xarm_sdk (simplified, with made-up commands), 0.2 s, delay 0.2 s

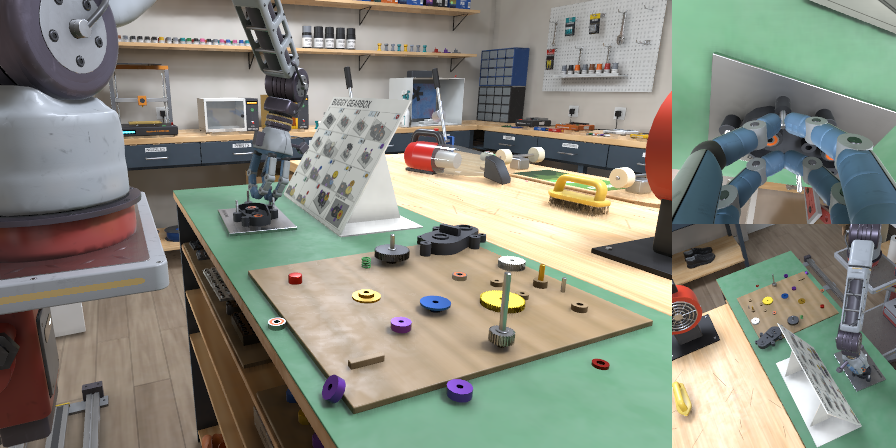R 581 493 56, -27 -6 -96, 26 -96 -1, 1, tips 19 -9 146, 18 8 147, -18 6 145, -18 -6 145. Base. Camera 288 -566 289, 39 88 -27, 91 -41 0
arm.set_servo_cartesian([581.1, 492.7, 55.7, -179.3, 15.8, 15.4])
arm.set_gripper_position(5)
arm.move_thumb(18.5, -8.9, 146.5)
arm.move_index(18.4, 7.9, 146.7)
arm.move_middle(-18.4, 5.6, 145.3)
arm.move_ring(-18.4, -5.7, 145.4)
base.move(0.0, 0.0, 0.0)

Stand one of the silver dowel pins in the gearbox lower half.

arm.set_servo_cartesian([581.1, 492.9, 53.2, -179.3, 15.8, 15.4])
arm.set_gripper_position(0)
arm.move_thumb(18.5, 0.7, 142.2)
arm.move_index(18.4, -6.3, 140.2)
arm.move_middle(-18.4, -5.3, 140.0)
arm.move_ring(-18.4, 5.1, 140.1)
